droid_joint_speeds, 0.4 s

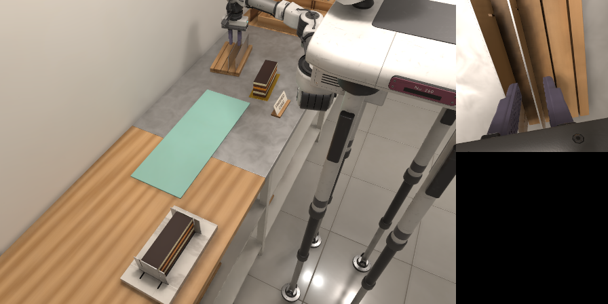R joints 73 95 -88 68 -87 94 -106, 734 -398 100, 0 0 -100, 98 19 0, 28. Torso joints 666. Base. Camera 46 905 984, 33 -58 -74, -88 -47 -2

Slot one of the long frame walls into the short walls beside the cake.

[0.00, -0.01, -0.01, 0.00, -0.01, -0.01, 0.00, 1.00, 0.000, 0.000, 0.000, 0.000]
